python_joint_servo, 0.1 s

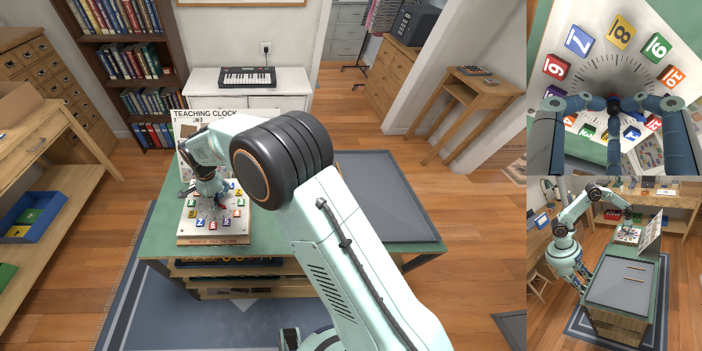R joints -40 45 79 -7 51 38, 456 383 76, 3 -1 -100, 99 11 3, 23, tips 0 -21 132, 17 8 132, -16 9 132. Torso joints 304. Base. Head 0 50. Camera 47 210 702, 64 0 -77, 0 -100 0
arm.servo_j([-0.700, 0.792, 1.381, -0.123, 0.882, 0.668])
arm.gripper.move(0.023)
arm.move_thumb(0.000, -0.021, 0.132)
arm.move_index(0.017, 0.008, 0.132)
arm.move_middle(-0.016, 0.009, 0.132)
torso.move(0.304)
base.move(0.000, 0.000, 0.000)
head.move(0.000, 0.873)

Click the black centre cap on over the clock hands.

arm.gripper.move(0.028)
arm.move_thumb(0.000, -0.023, 0.132)
arm.move_index(0.019, 0.011, 0.132)
arm.move_middle(-0.020, 0.011, 0.132)
head.move(0.002, 0.873)
